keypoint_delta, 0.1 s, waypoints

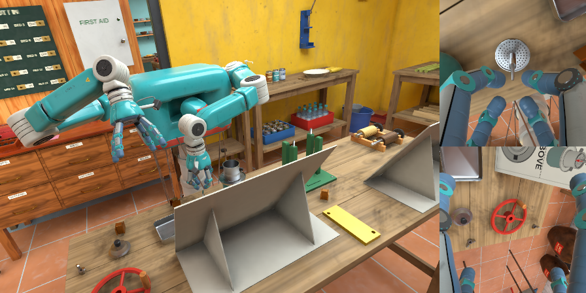R -240 264 575, 22 88 -41, -22 -37 -90, 126, tips 0 -73 123, 72 0 123, 0 72 123, -72 0 123. L -113 480 719, 0 100 1, -70 1 -72, 26, tips 0 21 122, 19 0 122, 0 -19 121, -19 0 121. Base. Camera 1358, -5 43 90, 99 11 0

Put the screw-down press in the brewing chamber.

R499500500499500502500501501i500500500 L500498502495501491506501502t500503501i505500502m500495502r495500502 B500500501
